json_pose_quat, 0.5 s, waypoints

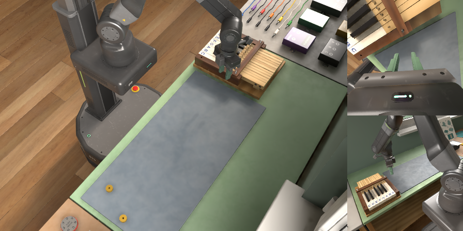R 501 140 113, 0 0 -100, 92 -39 0, 33. Base. Camera 918 -766 1258, -33 45 -83, 81 59 -1
{"arm": {"position": [0.501, 0.140, 0.113], "rotation": [0.001, -0.833, -0.554, -0.003], "gripper": 0.033}, "base": [0.000, 0.000, 0.000]}

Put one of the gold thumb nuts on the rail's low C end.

{"arm": {"position": [0.475, -0.051, 0.113], "rotation": [0.000, -0.952, -0.307, -0.002]}}
